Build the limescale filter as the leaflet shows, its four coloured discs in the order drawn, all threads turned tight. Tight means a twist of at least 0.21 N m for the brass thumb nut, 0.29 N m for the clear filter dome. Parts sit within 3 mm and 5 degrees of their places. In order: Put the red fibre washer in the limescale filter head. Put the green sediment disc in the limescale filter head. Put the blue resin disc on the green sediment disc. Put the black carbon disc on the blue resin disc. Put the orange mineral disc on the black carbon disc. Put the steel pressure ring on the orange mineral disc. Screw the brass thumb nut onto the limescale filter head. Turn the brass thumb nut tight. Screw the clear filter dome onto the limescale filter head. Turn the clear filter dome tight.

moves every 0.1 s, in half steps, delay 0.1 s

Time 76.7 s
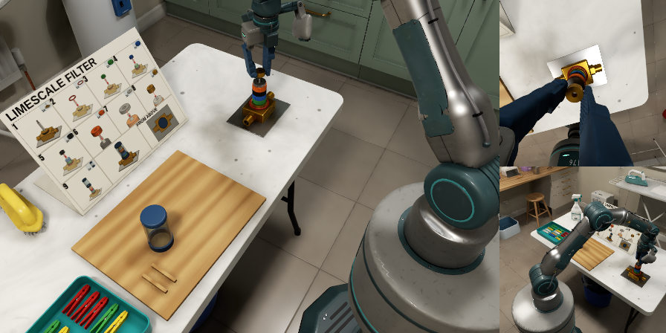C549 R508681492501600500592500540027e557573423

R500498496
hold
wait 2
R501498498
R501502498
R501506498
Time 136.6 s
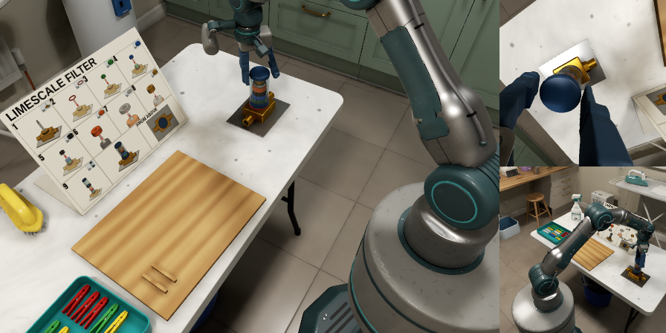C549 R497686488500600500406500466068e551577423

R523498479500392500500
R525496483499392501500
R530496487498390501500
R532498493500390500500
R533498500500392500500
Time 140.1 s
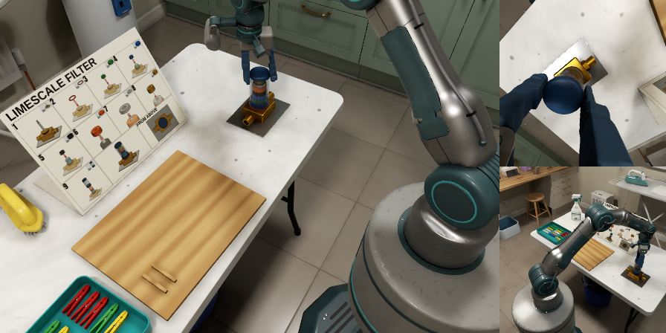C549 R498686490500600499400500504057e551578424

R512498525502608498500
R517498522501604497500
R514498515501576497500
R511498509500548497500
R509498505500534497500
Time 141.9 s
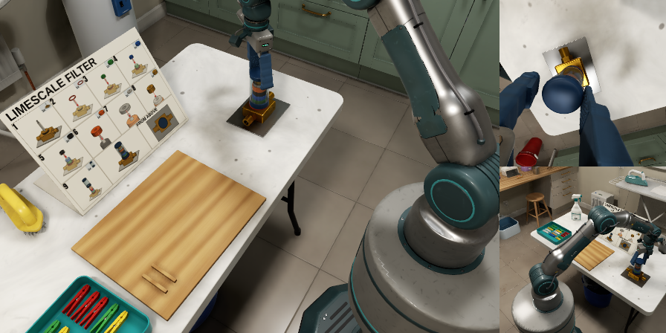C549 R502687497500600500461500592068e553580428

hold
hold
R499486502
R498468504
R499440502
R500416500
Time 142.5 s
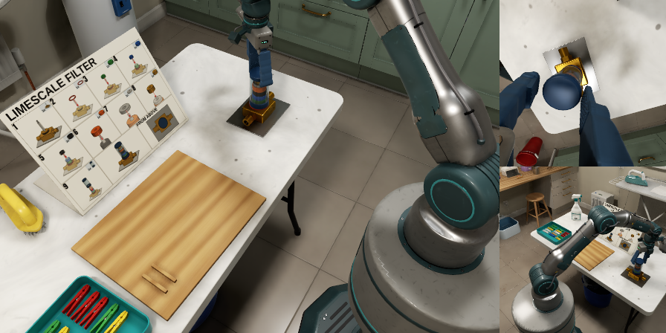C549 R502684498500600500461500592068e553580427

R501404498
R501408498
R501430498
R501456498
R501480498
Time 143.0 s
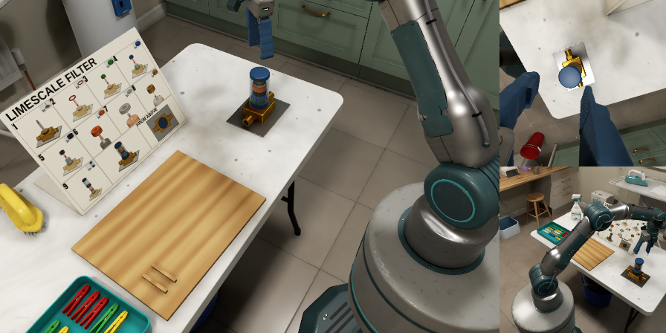C549 R502661498500600501461499592068e556574423

hold
hold
hold
hold
hold
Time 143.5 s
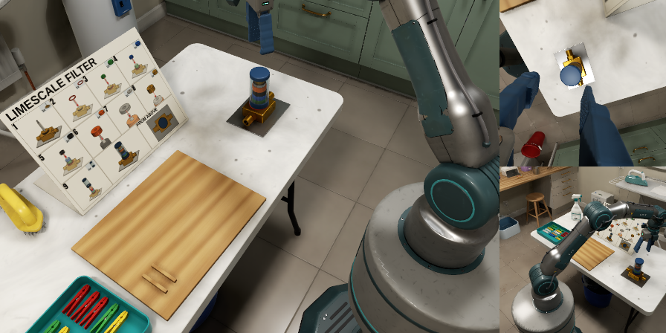C549 R502659498500600500461500592068e556573423

hold
hold
hold
hold
hold
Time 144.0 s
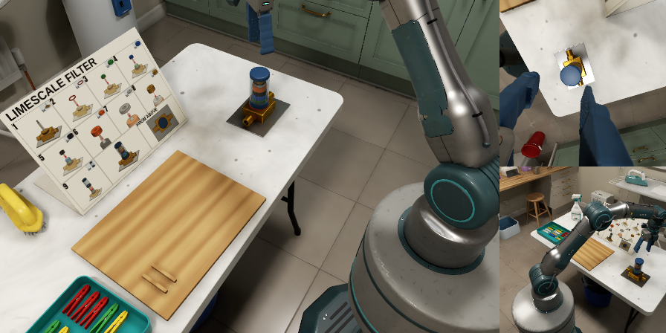C549 R502659498500600500461500592068e556573423

done
